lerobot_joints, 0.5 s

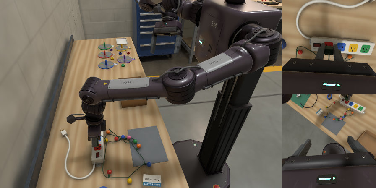R joints 93 43 -52 145 -84 10 -22, 322 -14 383, 26 52 -82, 65 -72 -25, 110. L joints 76 14 -86 38 -71 -12 111, 663 168 74, 15 0 -99, 0 -100 0, 24. Torso joints 829. Camera 557 710 729, -14 -78 -61, -98 18 0
{"right_j1.pos": 92.5, "right_j2.pos": 42.8, "right_j3.pos": -52.4, "right_j4.pos": 144.5, "right_j5.pos": -83.8, "right_j6.pos": 10.1, "right_j7.pos": -21.6, "right_grip.pos": 100, "left_j1.pos": 76.0, "left_j2.pos": 14.3, "left_j3.pos": -85.6, "left_j4.pos": 38.1, "left_j5.pos": -71.5, "left_j6.pos": -12.3, "left_j7.pos": 111.0, "left_grip.pos": 22, "t1.pos": 828.8}

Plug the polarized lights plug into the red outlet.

{"right_j1.pos": 92.5, "right_j2.pos": 42.9, "right_j3.pos": -52.4, "right_j4.pos": 144.5, "right_j5.pos": -83.8, "right_j6.pos": 10.1, "right_j7.pos": -21.7, "right_grip.pos": 100, "left_j1.pos": 74.7, "left_j2.pos": 14.8, "left_j3.pos": -85.7, "left_j4.pos": 38.7, "left_j5.pos": -69.4, "left_j6.pos": -12.8, "left_j7.pos": 110.7, "left_grip.pos": 13, "t1.pos": 828.8}
